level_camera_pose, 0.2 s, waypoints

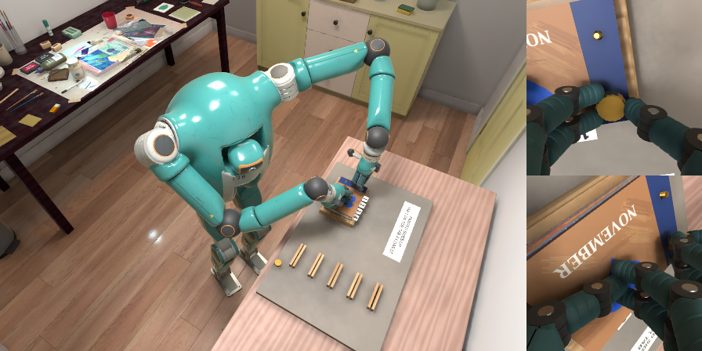R 290 1030 734, 54 76 36, 63 -65 42, 0, tips 0 2 143, 12 6 146, -12 5 147. L 362 1017 800, 1 100 1, 70 -1 71, 15, tips 0 16 145, 12 -16 146, -12 -16 146. Base. Camera 1100, 0 77 64, 100 0 0
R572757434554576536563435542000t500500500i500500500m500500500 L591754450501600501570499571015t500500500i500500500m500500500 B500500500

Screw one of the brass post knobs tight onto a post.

R573758434554576536563435542000t500499500i500496499m500494497 L591754450501600500596499529001t500490496i500507497m500506498
